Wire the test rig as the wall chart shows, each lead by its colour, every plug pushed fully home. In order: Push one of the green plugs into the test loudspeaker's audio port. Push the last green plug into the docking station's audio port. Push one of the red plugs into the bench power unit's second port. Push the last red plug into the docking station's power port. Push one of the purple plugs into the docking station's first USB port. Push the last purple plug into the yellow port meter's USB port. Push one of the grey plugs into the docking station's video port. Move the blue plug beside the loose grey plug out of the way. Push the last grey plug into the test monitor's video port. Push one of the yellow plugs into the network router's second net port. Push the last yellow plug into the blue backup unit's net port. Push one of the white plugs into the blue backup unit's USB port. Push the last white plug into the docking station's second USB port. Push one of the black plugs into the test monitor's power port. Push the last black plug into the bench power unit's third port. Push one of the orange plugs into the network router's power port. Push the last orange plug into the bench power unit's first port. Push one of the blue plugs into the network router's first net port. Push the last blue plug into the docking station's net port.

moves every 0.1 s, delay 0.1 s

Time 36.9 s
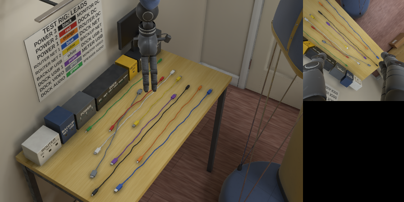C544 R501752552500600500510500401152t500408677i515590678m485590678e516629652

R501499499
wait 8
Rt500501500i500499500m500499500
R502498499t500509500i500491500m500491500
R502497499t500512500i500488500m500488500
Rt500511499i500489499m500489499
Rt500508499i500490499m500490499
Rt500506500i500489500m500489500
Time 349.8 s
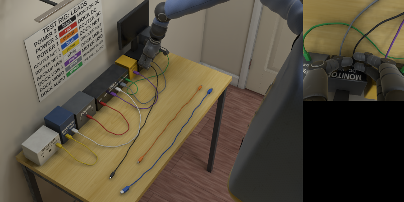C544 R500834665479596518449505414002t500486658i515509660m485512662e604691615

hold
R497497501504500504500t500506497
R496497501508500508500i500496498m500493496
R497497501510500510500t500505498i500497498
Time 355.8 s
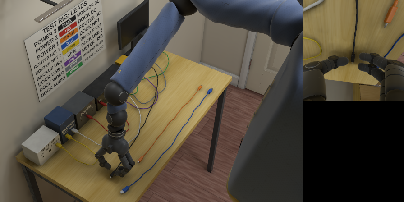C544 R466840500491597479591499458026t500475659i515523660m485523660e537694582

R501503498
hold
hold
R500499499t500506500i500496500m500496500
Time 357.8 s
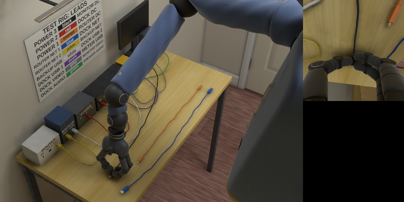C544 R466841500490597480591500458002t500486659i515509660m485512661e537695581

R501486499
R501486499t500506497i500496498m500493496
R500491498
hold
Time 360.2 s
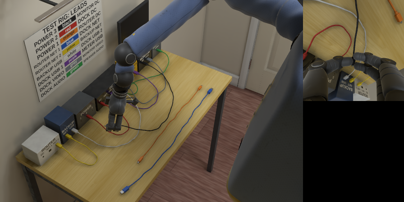C544 R462824550476597496508498400002t500486658i515509660m485512662e564689602

R491504528500518500500e502505500
R489506527500518500500
R488507527500518501500
R485508525501518501500
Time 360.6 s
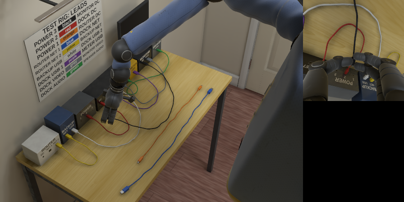C544 R458827563476597502480498402002t500486658i515509660m485512662e565691602

R484510522501518500500
R485510516500518500500
R486509512501517501500e488511490
R490506507501510501500
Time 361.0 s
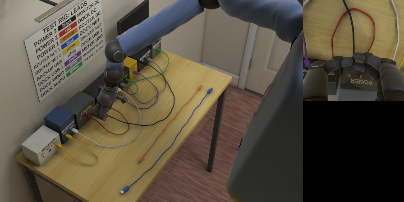C544 R451831573477597508454497411002t500486658i515509660m485512662e562697599

R494504503
hold
hold
R500498499
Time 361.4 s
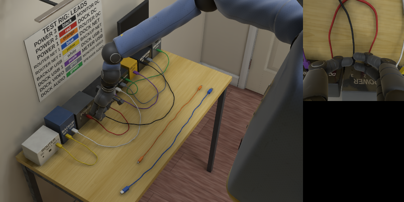C544 R449834574478597510449497414002t500486658i515509660m485512662e559698597

hold
hold
R492499502501501501500
R486500506
R488500505
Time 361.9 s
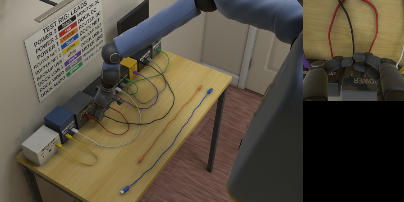C544 R447834575477597511449498414002t500486658i515509660m485512662e559699596

R494500503
R497499502
R497498501
R496498501
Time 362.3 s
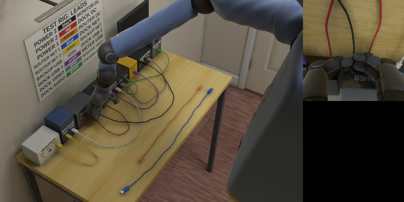C544 R444834577477597511449498414002t500486658i515509660m485512662e556699595

R495498502
R496498501500500501500
hold
hold
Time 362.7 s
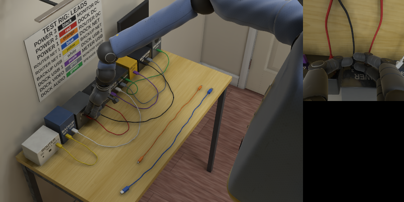C544 R443834578477597511449497414002t500486658i515509660m485512662e556700595

R497497501503500505500t500506497i500496498m500492496
R496497501506500509500m500493496
R496497501508500511500t500505497i500497498e513502507
R495496502508500512500t500505498i500497499
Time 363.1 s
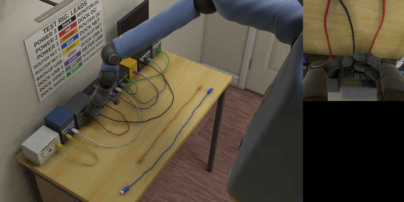C544 R443834578471594515449498414002t500486659i515509659m485512662e559700596

R495495502507500512500m500494497
R496496502507500512500i500498500
R495496501507500512500
R495496502506501512500
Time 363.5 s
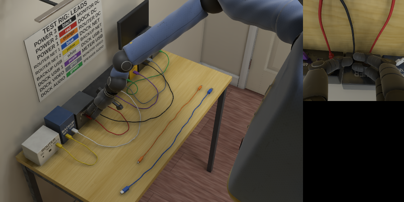C544 R442834579456586525449499414000t500486659i515509659m485507659e566702599

R494496503504500508500
hold
Rt500504497
hold
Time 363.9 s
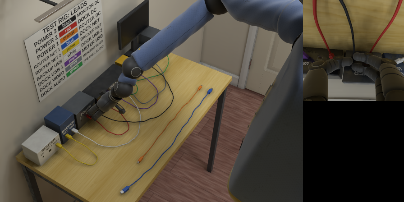C544 R442833579447579530450499414000t500486659i515508657m485506659e569704601

R494497502t500506497i500497501m500499500
R498497500t500510494i500494499m500495498e497498499
R501497498t500512493i500492498m500494497
R503496497t500507495i500497499m500500499
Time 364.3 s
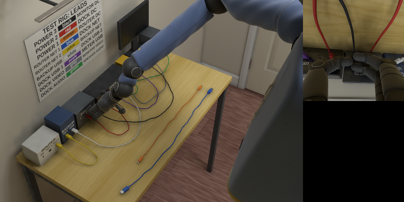C544 R442833579447579530449499414000t500487659i515508658m485504658e569703601

R503495495t500496498i500507501m500513502
R504492495t500489501i500514501m500515502
R506489494500499500500t500487502i500514501m500517503
R511488491499493498500t500491501i500509501
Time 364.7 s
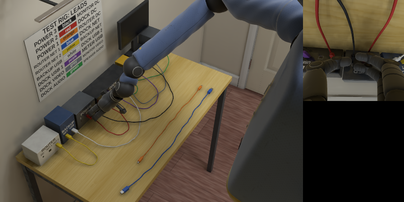C544 R443831577446579530450499414012t500481659i515517659m485514659e570702602

R516487485499486496500t500497499
R520488482499483496500t500500499m500503500e513481511
R522489478498482495500
R523491476498482495500
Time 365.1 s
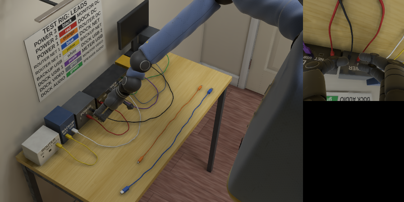C544 R450826571446582518468500405025t500475658i515523660m485523660e576696606

R523492475499482495500
R523494474499482494500
R523495475499482494500e503486504
R523496475500482495500e501486503
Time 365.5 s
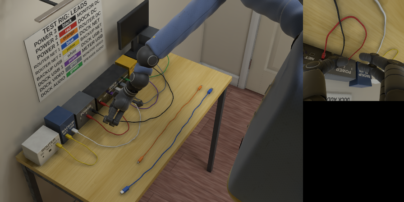C544 R460824560449586503494500400025t500475659i515523660m485523660e581690609

R524497474500482495500
R523498474500482494500
R523499474501482494500
R522499474501482495500e492491498
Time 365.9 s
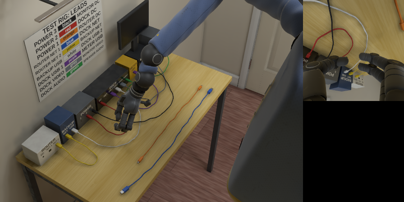C544 R470823549457590491521500402025t500475659i515523660m485523660e581684610

R522500473501482495500
R522501473502482495500
R522502473502483495500
R522503474503483495500
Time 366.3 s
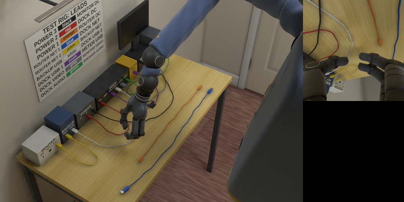C544 R480824537467593483547500412025t500475659i515523660m485523660e578681610

R521504475503482495500
R521507475503482495500e488506494
R521509475503483496500e491513494
R518510479504483496500
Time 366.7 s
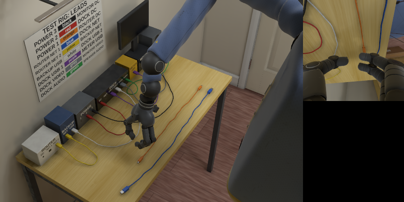C544 R490827526478595479569500427025t500475659i515523660m485523660e572681607

R513509484504483497500
R508508488503486497500
R505505492503491498500
R503502496502495499500
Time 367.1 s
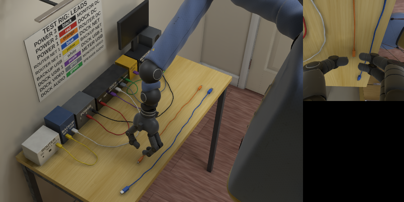C544 R495831520487597480583500445025t500475659i515523660m485523660e565683603

hold
hold
hold
R498513498
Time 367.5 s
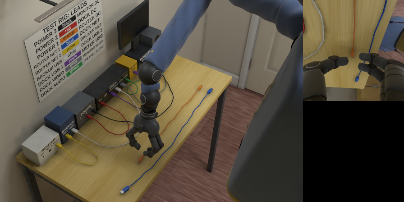C544 R496832520488597481585500447025t500475659i515523660m485523660e563683602

R496526497
R498525497
R499514499e498509497
R500507499
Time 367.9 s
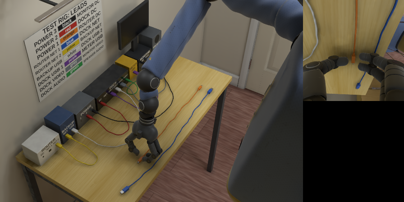C544 R494841519489597481585499447025t500475659i515523660m485523660e561689600

R500503499
hold
hold
Rt500505500i500496500m500496500
Rt500506500i500495500m500495500
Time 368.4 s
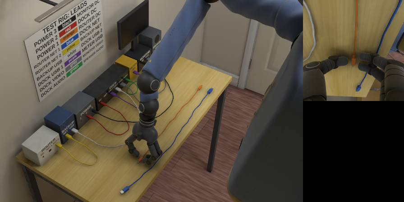C544 R494843519488597481585500447025t500475659i515523660m485523660e560690599

Ri500495500m500495500
Rt500503500i500495500m500495500
Rt500502500i500495500m500495500
Rt500503500i500495500m500495500
